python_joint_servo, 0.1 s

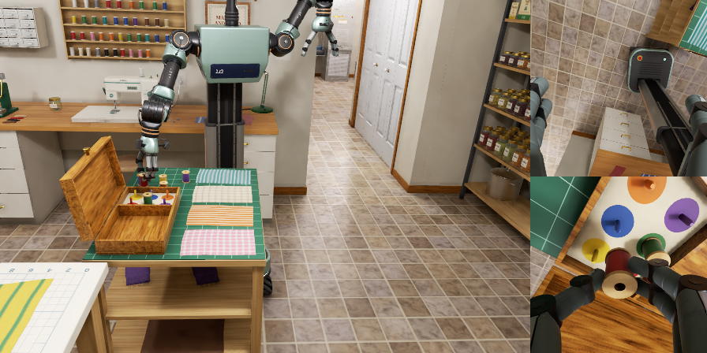R joints 31 22 76 8 -101 -33, 579 -445 979, 9 -20 -97, 91 42 0, 21, tips 0 -20 145, 12 16 146, -12 18 147. L joints 19 147 126 -32 79 -71, 315 326 1371, 0 0 -100, 0 -100 0, 126, tips 0 75 145, 12 -74 147, -12 -74 147. Torso joints 829. Base. Camera 2010 -467 1582, -87 29 -40, 30 95 3
right.servo_j([0.543, 0.383, 1.322, 0.143, -1.763, -0.584])
right.gripper.move(0.021)
right.move_thumb(0.000, -0.020, 0.145)
right.move_index(0.012, 0.016, 0.146)
right.move_middle(-0.012, 0.018, 0.147)
left.servo_j([0.339, 2.558, 2.193, -0.558, 1.380, -1.238])
left.gripper.move(0.126)
left.move_thumb(0.000, 0.075, 0.145)
left.move_index(0.012, -0.074, 0.147)
left.move_middle(-0.012, -0.074, 0.147)
torso.move(0.829)
base.move(0.000, 0.000, 0.000)

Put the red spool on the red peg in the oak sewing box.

right.servo_j([0.682, 0.395, 1.080, 0.112, -1.681, -0.544])
right.gripper.move(0.006)
right.move_thumb(0.000, -0.011, 0.142)
right.move_index(0.012, 0.010, 0.143)
right.move_middle(-0.012, 0.009, 0.143)
left.servo_j([0.339, 2.558, 2.193, -0.558, 1.381, -1.238])
